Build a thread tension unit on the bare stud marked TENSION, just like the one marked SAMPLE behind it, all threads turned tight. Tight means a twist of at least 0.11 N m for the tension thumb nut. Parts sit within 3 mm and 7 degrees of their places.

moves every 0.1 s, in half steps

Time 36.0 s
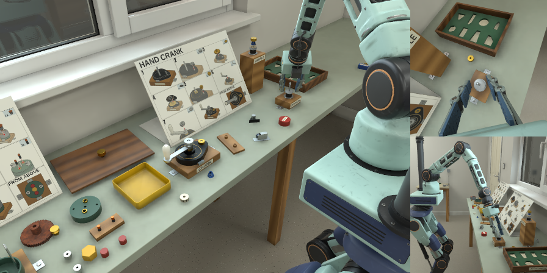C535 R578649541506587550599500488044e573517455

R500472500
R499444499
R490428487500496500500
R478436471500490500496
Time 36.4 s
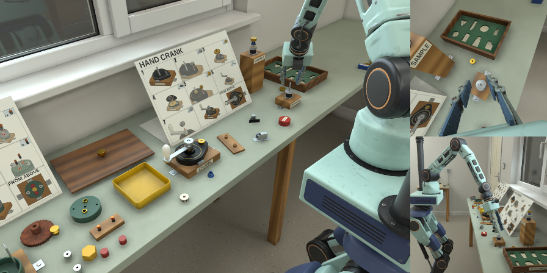C535 R578639540505586550599500489045e580510451

R457460450500484500500
R440490427499480501500
R432508419499480501500
R430510417499480499500
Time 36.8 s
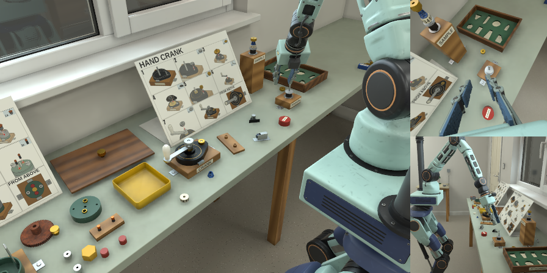C535 R566634526498586550600501503040e569502441

R430510417499480499500
R433510417500480500500
R436510420500480500500
R433512417499480499500
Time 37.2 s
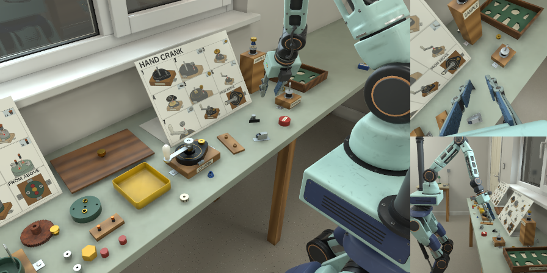C535 R551636508490586549598501518040e548501428

R433512417499480499500
R433512417499478499500
R435512416499480501500
R437510416499480501500
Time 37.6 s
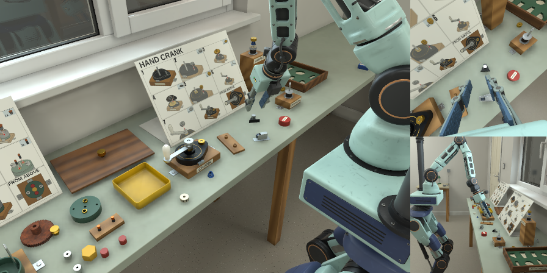C535 R537639490483587547594500533040e536501416

R437510416499478499500
R439512414499480499500e474498445
R439512414499480501500
R439512414499480501500e468508433
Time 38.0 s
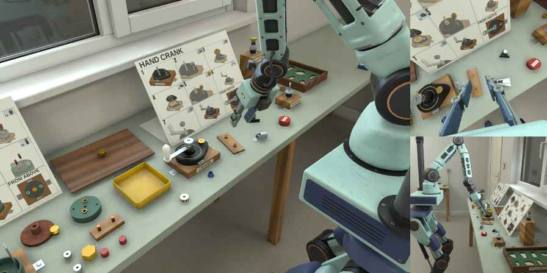C535 R523641470476587544588500548040e530501403

R440512413500480500500e463514422
R440512413499478499500e461520409
R443510416499478499500e466524402
R442510414500480500500e476524401
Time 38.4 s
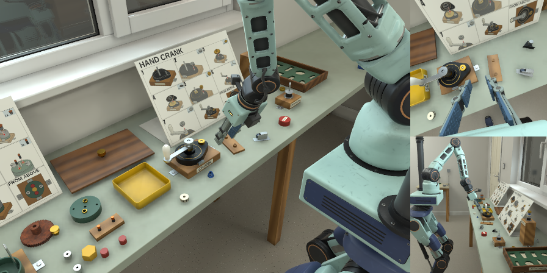C535 R510644451470587539579500561040e521506383

R440512410500480500500e486524399
R443512413499480501500e494524402
R444510414499480501500e504520412
R443512413500480500500e510520415
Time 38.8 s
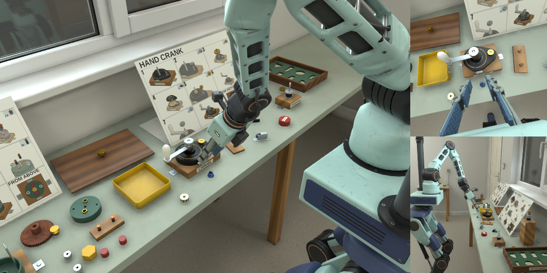C535 R497646431465587534569500572040e520511361

R444514417500480500500e511518428
R450516429500484500500e509522438
R458520443500490500500e505530442
R464526454e499538448
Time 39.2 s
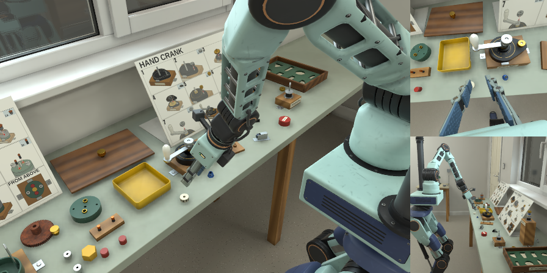C535 R487650415461587530560499580040e522516346

R473532473e489546457
R483534488e483544474
R490522496e487528490
Re496508499
